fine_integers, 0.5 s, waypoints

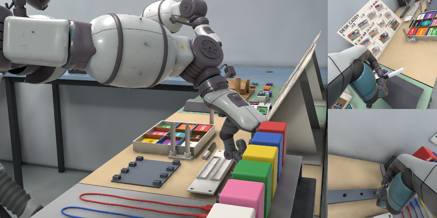R 898 -248 63, 2 -1 -100, 86 -51 3, 2, tips 24 40 133, 27 71 135, 9 55 93. L 630 480 153, 0 1 -100, -81 58 0, 0, tips 24 -45 134, 27 -69 136, 9 -56 79. Base. Camera 1042 -1148 406, -33 91 -23, 94 34 -2
89826,-24809,6280,27106,15459,247,200,2409,4046,13329,2699,7104,13543,875,5470,9252,62990,48028,15317,-14381,27907,92,0,2447,-4481,13354,2723,-6916,13557,860,-5596,7871,0,0,0

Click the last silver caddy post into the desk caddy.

89829,-24821,8312,27104,15460,242,0,2530,4960,12958,2825,6308,13161,879,5404,8555,62976,47974,15358,-14380,27896,121,0,2453,-4780,13245,2824,-6514,13342,860,-5596,7971,-1,8,1
